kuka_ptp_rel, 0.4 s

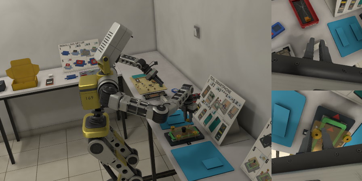R joints 72 27 -73 80 -107 95 8, 513 -136 863, 0 0 -100, 66 -75 0, 25. L joints 17 91 -26 132 -110 39 22, 425 277 948, 63 -33 -70, -47 -88 0, 14. Torso joints 378. Base. Camera 119 -1704 1835, 5 91 -42, 99 -10 -10

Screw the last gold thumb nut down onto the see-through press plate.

R: PTP_REL {A1 -0.61, A2 -0.72, A3 -0.59, A4 -1.17, A5 -0.60, A6 -0.89, A7 -0.90}
R: GRIP(18.7)
L: PTP_REL {A1 -0.03, A2 0.04, A3 -0.04, A4 -0.08, A5 0.10, A6 -0.12, A7 -0.11}
